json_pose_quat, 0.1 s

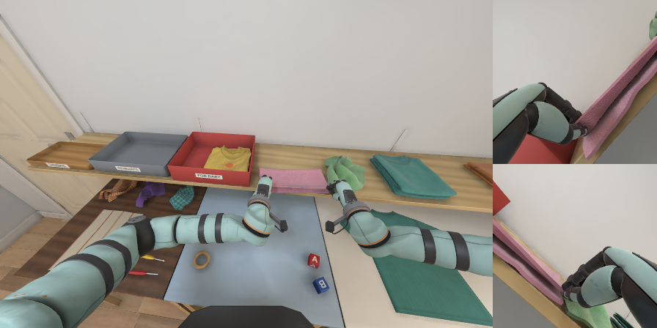R 463 -294 354, 73 2 -69, 69 -6 72, 0, tips 12 36 104, 18 40 105, 4 36 103. L 479 -69 356, 72 -8 -69, -67 18 -72, 0, tips 13 -33 104, 18 -41 105, 3 -37 105. Base. Head 0 40. Camera 81 -2 794, 76 0 -65, 0 -100 0
{"right": {"position": [0.463, -0.294, 0.354], "rotation": [0.264, 0.668, 0.631, 0.293], "gripper": 0.000, "thumb": [0.012, 0.036, 0.104], "index": [0.018, 0.040, 0.105], "middle": [0.004, 0.036, 0.103]}, "left": {"position": [0.479, -0.069, 0.356], "rotation": [0.275, -0.578, 0.716, -0.279], "gripper": 0.000, "thumb": [0.013, -0.033, 0.104], "index": [0.018, -0.041, 0.105], "middle": [0.003, -0.037, 0.105]}, "base": [0.000, 0.000, 0.000], "head": [0.000, 0.700]}

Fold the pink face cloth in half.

{"right": {"position": [0.462, -0.295, 0.355], "thumb": [0.013, 0.038, 0.101], "index": [0.017, 0.041, 0.103], "middle": [0.004, 0.044, 0.104]}, "left": {"position": [0.479, -0.069, 0.358], "thumb": [0.014, -0.039, 0.101], "index": [0.017, -0.042, 0.103], "middle": [0.003, -0.043, 0.105]}, "head": [0.002, 0.699]}
